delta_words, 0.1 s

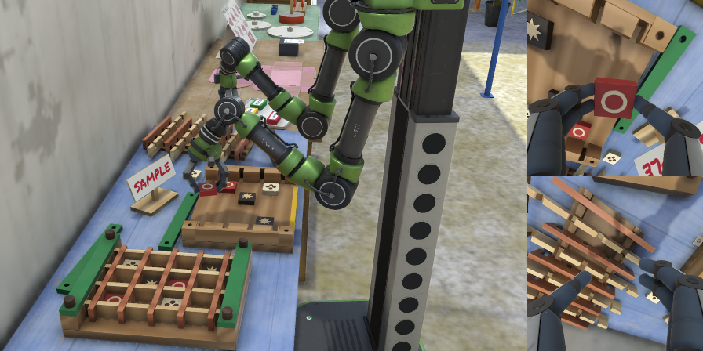R -119 745 1893, 0 100 0, 42 0 -91, 61, tips 0 -40 146, 12 38 147, -12 38 147. L -153 787 1413, 1 100 0, -98 1 -21, 43, tips 0 29 144, 12 -31 146, -12 -31 146. Base. Camera 914, 0 47 88, 100 -1 0

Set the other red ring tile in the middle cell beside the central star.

R right 0 open 1t500500500i500501500m500501500 L right 71 down 15 away 23 tipaway 1 cw 12 close 15t500468486i500528491m500528491 B500500500
